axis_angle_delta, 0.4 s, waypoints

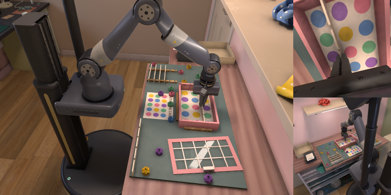R 581 -26 44, 0 0 -100, -100 1 0, 3. Base. Camera 391 -794 734, -8 75 -66, 99 10 0

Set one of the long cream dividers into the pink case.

position: 0.0 -0.1 -0.1; rotation: -0.42 0.91 -0.01 0.1; gripper: 1.6
base: 0.0 0.0 0.0
